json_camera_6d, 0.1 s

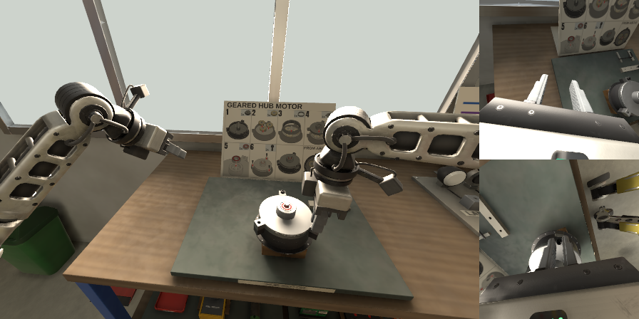R 164 133 399, -1 86 51, -26 49 -83, 14. L -169 -20 481, 34 29 89, 88 24 -41, 44. Base. Camera 441, 0 -86 -51
{"right": {"position": [0.164, 0.133, 0.399], "rotation": [0.965, 0.139, -0.223, -0.263, 0.495, -0.828], "gripper": 0.014}, "left": {"position": [-0.169, -0.020, 0.481], "rotation": [0.338, -0.925, 0.175, 0.878, 0.244, -0.411], "gripper": 0.044}, "base": [0.000, 0.000, 0.000]}

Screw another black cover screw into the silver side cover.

{"right": {"position": [0.164, 0.133, 0.399], "rotation": [1.000, -0.003, 0.019, 0.017, 0.512, -0.859], "gripper": 0.014}, "left": {"position": [-0.169, -0.020, 0.481], "rotation": [0.338, -0.925, 0.175, 0.878, 0.244, -0.411], "gripper": 0.044}, "base": [0.000, 0.000, 0.000]}
